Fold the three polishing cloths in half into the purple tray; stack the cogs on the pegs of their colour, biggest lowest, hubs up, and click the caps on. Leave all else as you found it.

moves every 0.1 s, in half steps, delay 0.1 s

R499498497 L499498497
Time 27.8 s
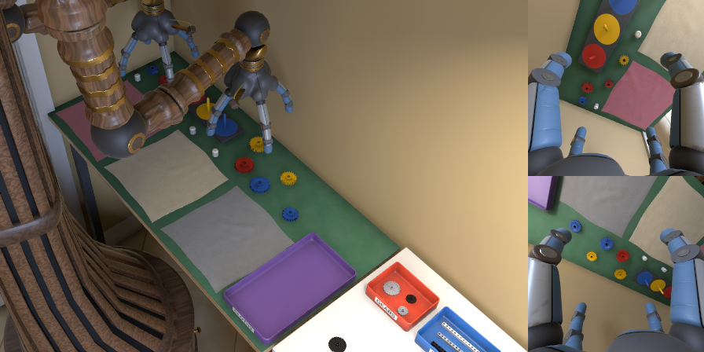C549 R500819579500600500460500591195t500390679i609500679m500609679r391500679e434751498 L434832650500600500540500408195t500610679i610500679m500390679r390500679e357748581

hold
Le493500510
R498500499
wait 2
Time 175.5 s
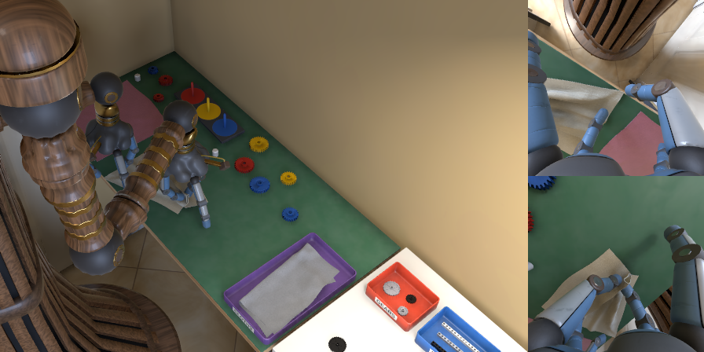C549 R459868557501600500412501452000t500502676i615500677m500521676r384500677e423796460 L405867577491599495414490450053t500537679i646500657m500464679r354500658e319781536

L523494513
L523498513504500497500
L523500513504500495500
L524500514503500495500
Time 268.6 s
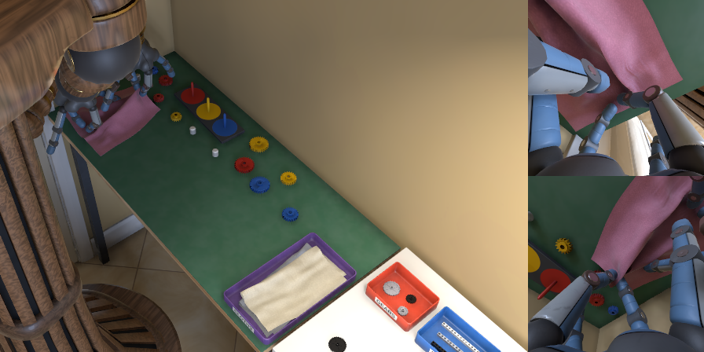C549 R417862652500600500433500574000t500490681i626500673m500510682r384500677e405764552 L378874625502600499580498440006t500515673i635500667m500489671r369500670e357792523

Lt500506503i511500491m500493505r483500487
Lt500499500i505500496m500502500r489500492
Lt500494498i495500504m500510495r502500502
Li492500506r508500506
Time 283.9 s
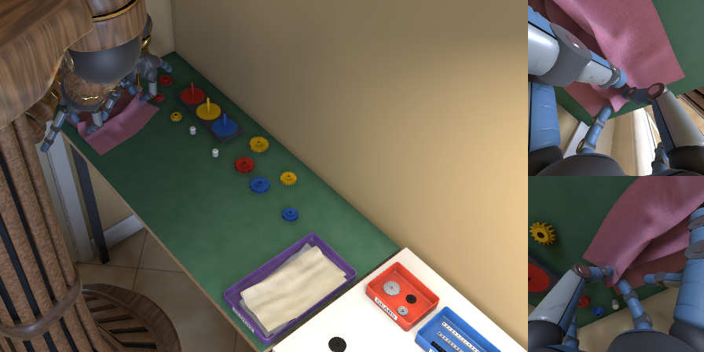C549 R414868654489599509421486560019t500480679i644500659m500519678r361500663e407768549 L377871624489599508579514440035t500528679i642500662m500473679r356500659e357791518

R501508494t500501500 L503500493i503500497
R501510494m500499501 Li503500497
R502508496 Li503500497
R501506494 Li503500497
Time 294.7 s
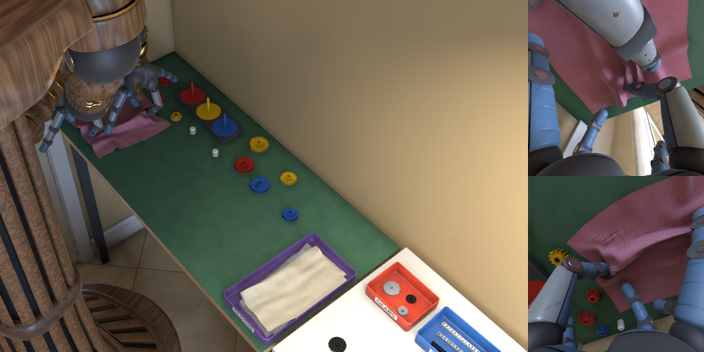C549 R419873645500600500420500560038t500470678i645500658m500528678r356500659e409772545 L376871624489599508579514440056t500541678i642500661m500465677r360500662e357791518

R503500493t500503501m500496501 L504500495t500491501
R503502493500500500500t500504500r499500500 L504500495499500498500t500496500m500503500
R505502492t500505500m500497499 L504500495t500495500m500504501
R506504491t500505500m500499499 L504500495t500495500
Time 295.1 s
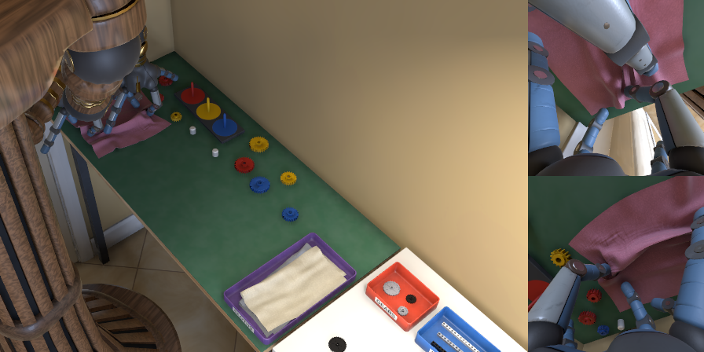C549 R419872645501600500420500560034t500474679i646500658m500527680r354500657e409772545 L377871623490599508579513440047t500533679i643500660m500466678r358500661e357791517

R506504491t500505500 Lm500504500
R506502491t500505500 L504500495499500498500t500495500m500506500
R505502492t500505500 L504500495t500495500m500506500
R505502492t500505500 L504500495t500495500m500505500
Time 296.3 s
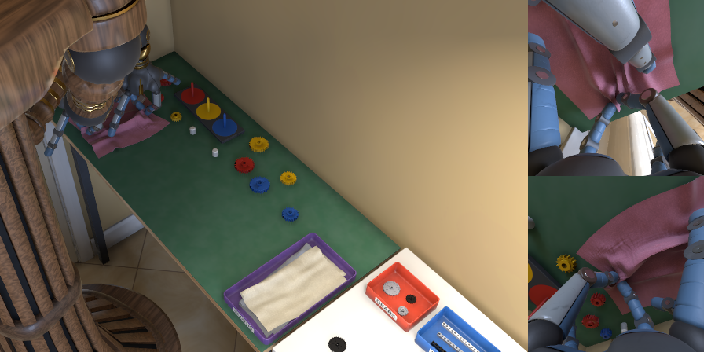C549 R421873642501600500420501560001t500494675i641500662m500515674r359500662e409773543 L380872621493600505580509440003t500512676i639500663m500490674r359500663e357791517

Ri492500506r508500506 L504498495498500497500t500495497i494500504m500508496r508500506
Rt500505497i492500505r508500505 L504498495i496500503r507500505
Ri492500505r508500505 L504500495499500498500i499500500r505500503
Ri492500505r508500505 Li501500499r501500501
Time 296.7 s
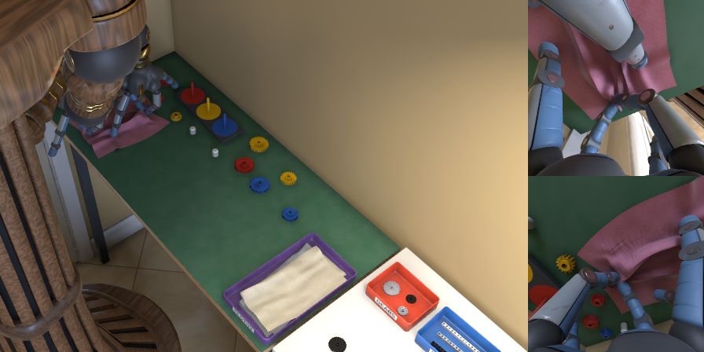C549 R421873642501600500420501560001t500494675i631500669m500515674r369500669e409774543 L381872621495600504580506440000t500512675i628500672m500492674r371500671e357791517

Ri492500505r508500505 Lr499500499
Ri491500505r509500505 Li495500503
Ri492500504r508500504
Ri494500503r506500503 L501498497i495500503
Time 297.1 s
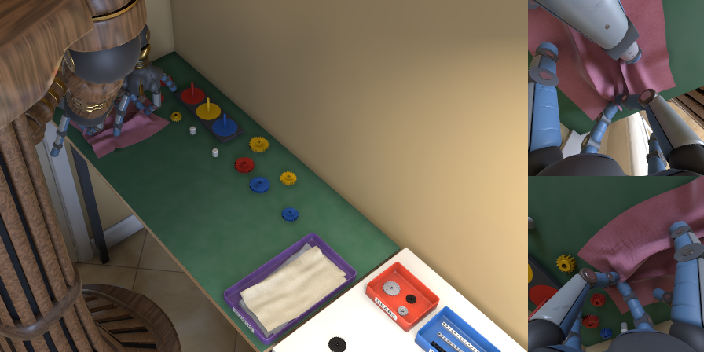C549 R421873642501600500420501560001t500494675i621500675m500515674r379500675e409773543 L381872621495600504580506440000t500512675i627500672m500492674r375500674e357791518

Ri496500502r504500502 Li497500502
Rr503500501 Li498500501
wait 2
R501494497 L501494497499498498500i499500500
R501490497 L501490497
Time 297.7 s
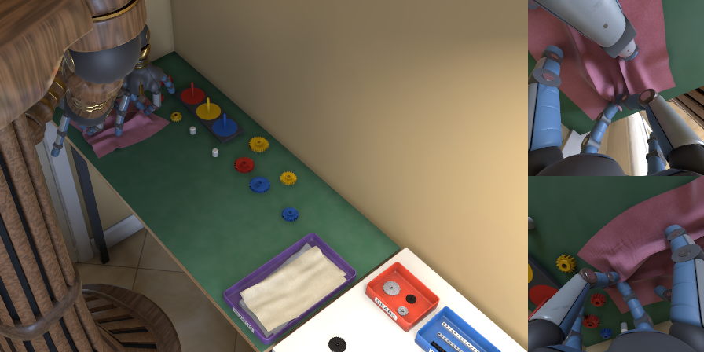C549 R421873642501600500420501560001t500494675i616500677m500515674r385500677e409773543 L381872621495600504580506440000t500512675i622500675m500492674r376500674e357791517

R501486497 L499486498498500497500i498500501
R502482499 L501482497i497500501
R501480497499500503500 L501482497498500497500
R499480498 L501482497i497500501
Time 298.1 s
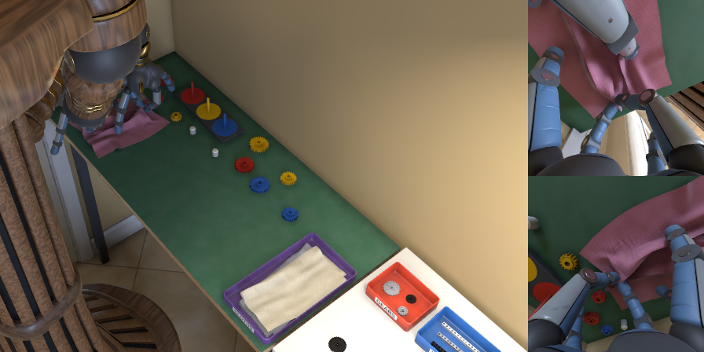C549 R421870642501600500420501560001t500494675i616500677m500515674r385500677e409774542 L381870620497600502580504440000t500512675i620500675m500492674r376500674e358791518

R500482500500500500500 L499482498i497500501
R499482498 L501482497497500499500
R499480498 L501482497
R499480498 L501482497499500498500
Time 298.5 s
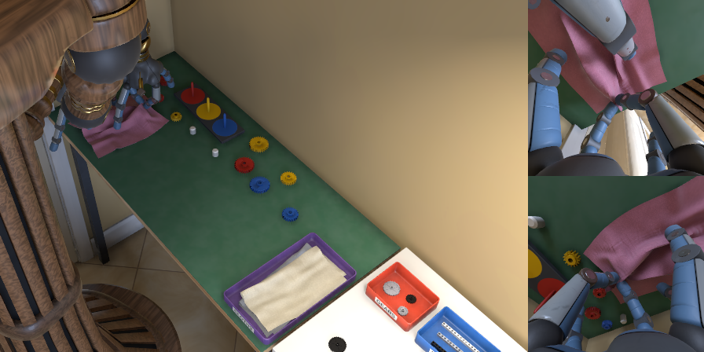C549 R421866643500600500420500560001t500494675i616500677m500515674r385500677e408774541 L381866620499600501580502440000t500512675i616500677m500492674r376500674e357791518

R499482498 L502484496
R502482499 L502482496
R502482499e491494505 L501484497499500498500
R499484498 L501486497
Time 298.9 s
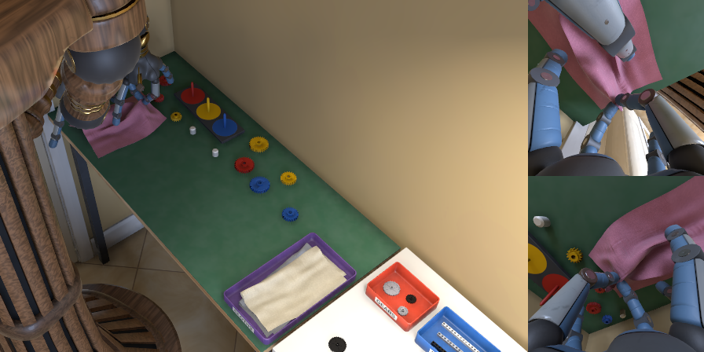C549 R421863643500600500420500560001t500494675i616500677m500515674r385500677e407774541 L381862620499600501580501440000t500512675i616500677m500492674r376500674e358791518

R499488498 L501488497
R501492497 L501492497
L501496497
hold
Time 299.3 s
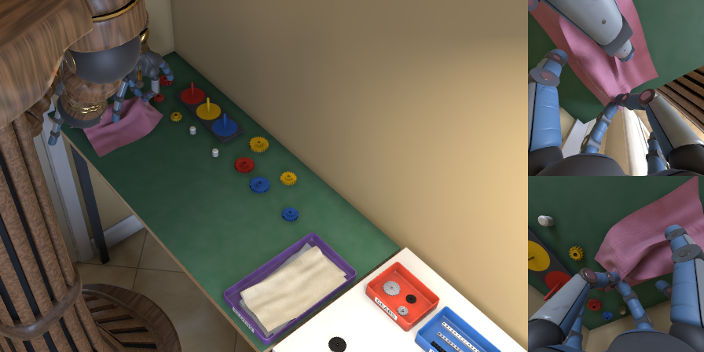C549 R421860643500600500420500560001t500494675i616500677m500515674r385500677e406774541 L381860620500600500580500440000t500512675i616500677m500492674r376500674e358791518

hold
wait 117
R499500498 L497500502
R497502499 L494504506
R498502501 L491508508
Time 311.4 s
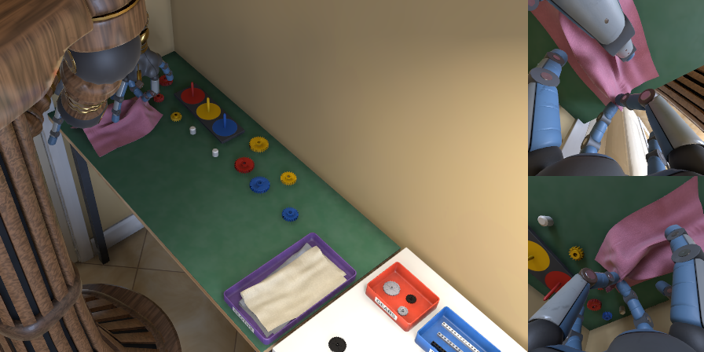C549 R421860643500600500420500560001t500494675i616500677m500515674r385500677e406774541 L381860621500600500580500440000t500512675i616500677m500492674r377500675e357791519

R497504502 L487512510
R497504502 L488514512
R497504502 L490514511
R497504502 L492516510
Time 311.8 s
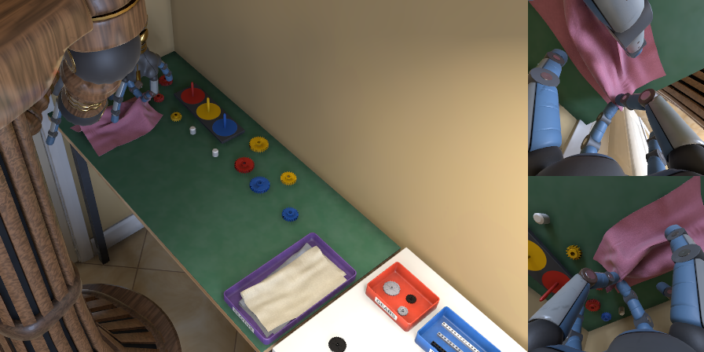C549 R420862644500600500420500560001t500494675i616500677m500515674r385500677e406773542 L378863623500600500580500440000t500512675i616500677m500492674r377500675e356792521

R498504501 L493518507
R498504501 L493518507
R498504501 L493518507
R497504499 L493518504e502502511
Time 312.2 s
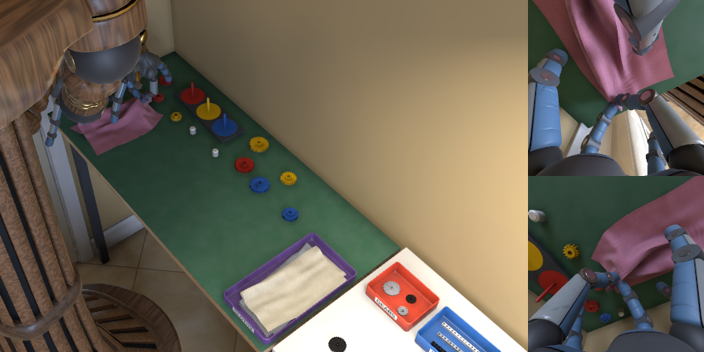C549 R419863645500600500420500560001t500494675i616500677m500515674r385500677e407772543 L376868626500600500580500440000t500512675i616500677m500492674r377500675e356793523

R497502499 L495514503e504502510
R499502498 L497510502e501502509
L498506501
hold
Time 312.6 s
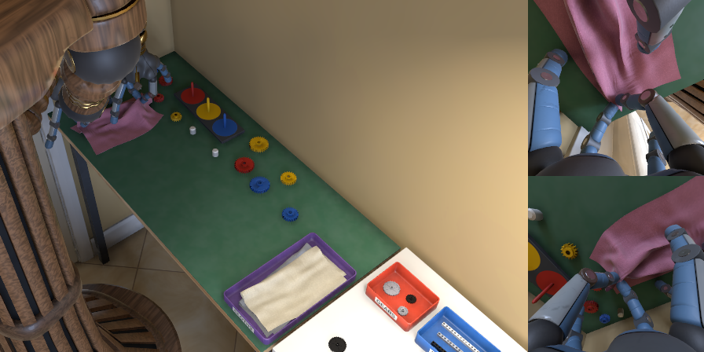C549 R419864645500600500420500560001t500494675i616500677m500515674r385500677e407772544 L375871627500600500580500440000t500512675i616500677m500492674r377500675e356793525

hold
R499498498
hold
hold
hold
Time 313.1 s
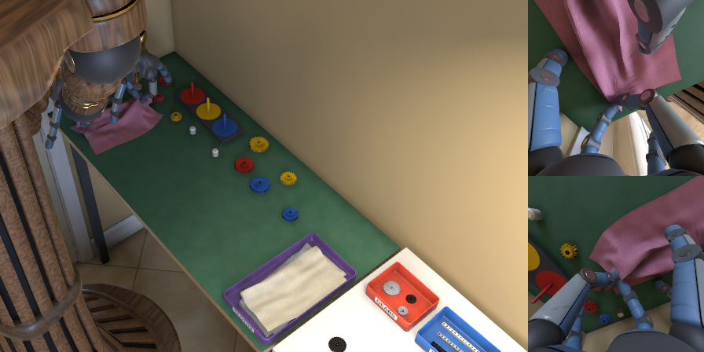C549 R419864645500600500420500560001t500494675i616500677m500515674r385500677e407772544 L375871627500600500580500440000t500512675i616500677m500492674r377500675e356793525

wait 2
L499496498500502500500t500498498i504500498m500504497r490500494
L499492498t500509501i515500492m500490502r491500494
L500488500499500498500t500520503i521500487m500476505r485500489
L499486498498500497500t500522504i522500486m500473506r481500485
L502486496497500495500i518500487r482500485
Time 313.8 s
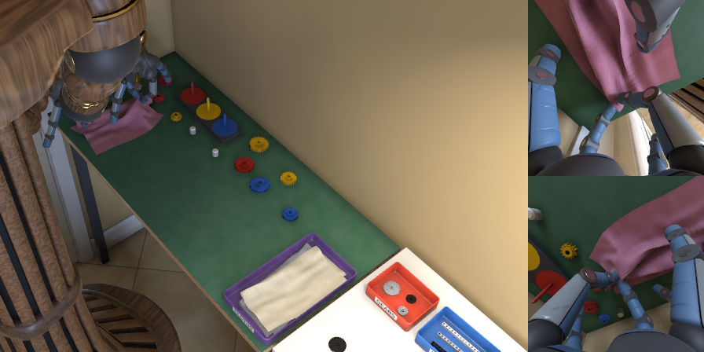C549 R419864645500600500420500560001t500494675i616500677m500515674r385500677e407772544 L375870627501600499580499440017t500521676i628500670m500484675r371500671e356793525

L506488491495500496500r487500489
L507490489495500496500t500502500r495500496
L509492488497500495500r497500497
L509494485497500495500r498500498
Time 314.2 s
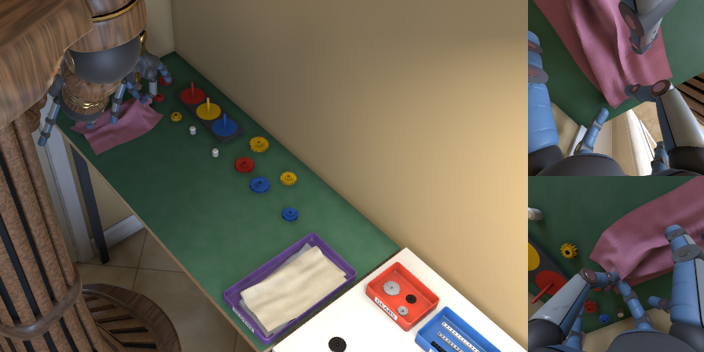C549 R419864645500600500420500560001t500494675i616500677m500515674r385500677e407772544 L376868626504600496580495440051t500535679i646500658m500465679r356500660e356793526

L509496485496500493500r498500498
L510496487496500493500
L510496487495500496500
L509498485496500498500
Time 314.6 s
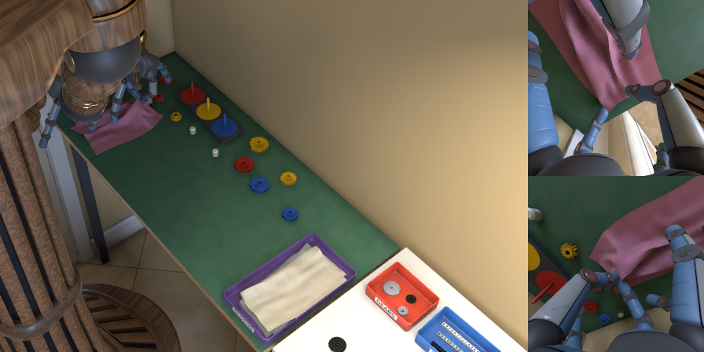C549 R419864645500600500420500560001t500494675i616500677m500515674r385500677e407772544 L378867623509599494579489440051t500536679i646500658m500464679r354500658e356793524

L509500488498500497500
L507500489
L505500492
hold
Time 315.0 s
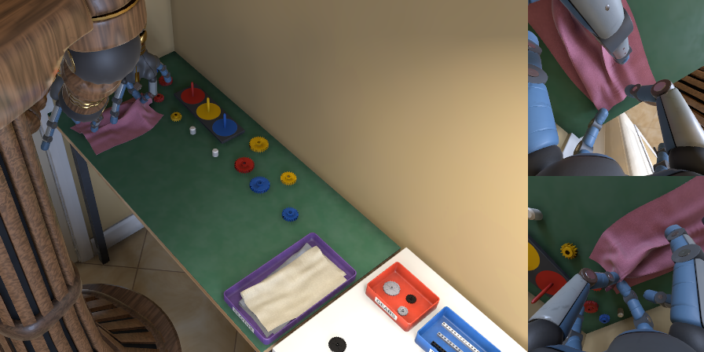C549 R419864645500600500420500560001t500494675i616500677m500515674r385500677e407772544 L380867621511599492579486440051t500536679i646500658m500464679r354500658e357792523

L501500497
hold
hold
L499498498502500503500t500497500m500504500
L497498502504500507500t500495500m500506500
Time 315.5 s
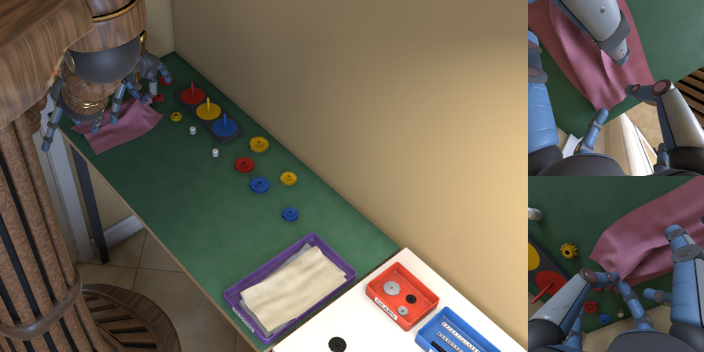C549 R419864645500600500420500560001t500494675i616500677m500515674r385500677e407772544 L380867621511599492579486440051t500536679i646500658m500464679r354500658e357792523

L496500505508500509500
L495502508510500513500t500498499i499500500m500504498r501500500
L495502508511500514500t500494498i496500504m500509496r504500504
L494502506510500513500t500499500i501500500m499500500r499500500
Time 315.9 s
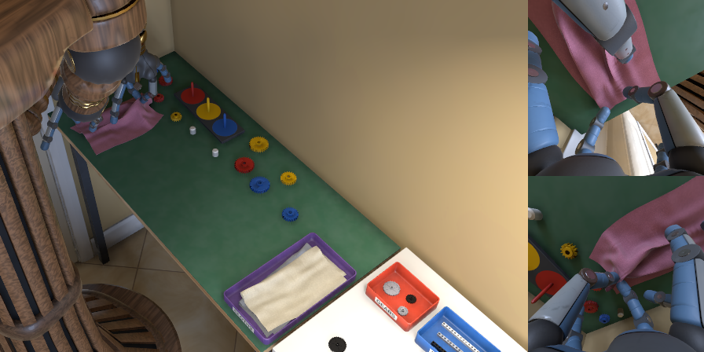C549 R419864645500600500420500560001t500494675i616500677m500515674r385500677e407772544 L379868622504600497580495440041t500531679i646500658m500470679r355500658e357792522

L496504505508500509500t500500501m500498501
L497508502506500506500m500496502
L498510501
L497510499501500502500
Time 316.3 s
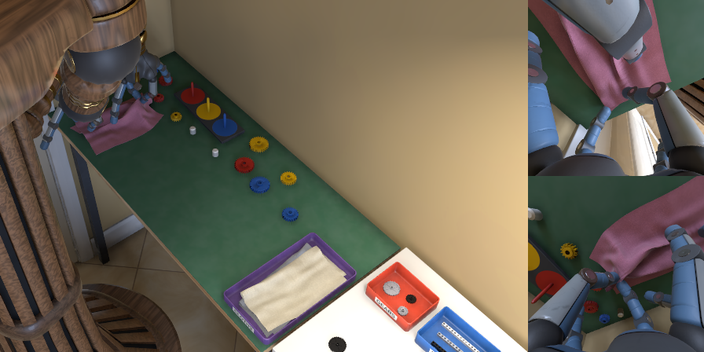C549 R419864645500600500420500560001t500494675i616500677m500515674r385500677e407772544 L378869624497600502580504440039t500529679i646500658m500471678r354500658e356792521

L499506498
L501504497
hold
hold
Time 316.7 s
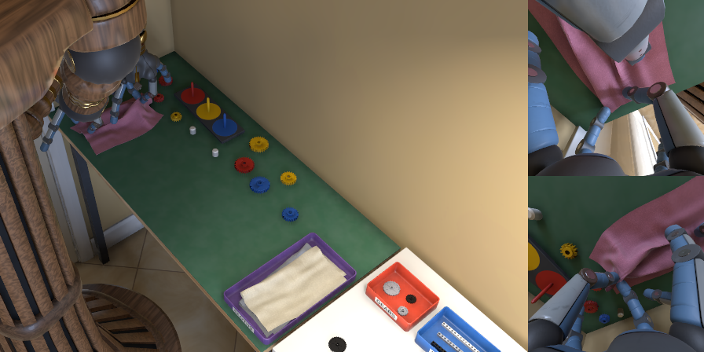C549 R419864645500600500420500560001t500494675i616500677m500515674r385500677e407772544 L378871624496600503580505440039t500530679i646500657m500470679r354500657e356792521

hold
L500500500
L500502500
hold
L501500497
